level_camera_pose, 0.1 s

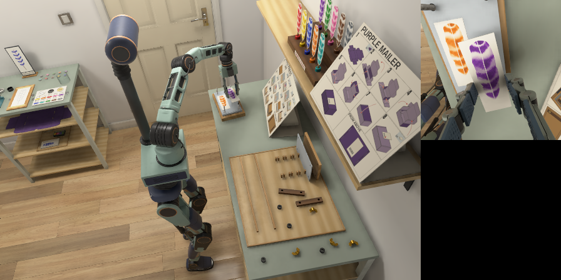R -23 1271 1536, 7 97 -23, 95 1 32, 50. Base. Camera 1399, -9 73 67, 99 12 0
R494818634507597477595501532050 B500500500

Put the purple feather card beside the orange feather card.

R494826639505597477597500523045
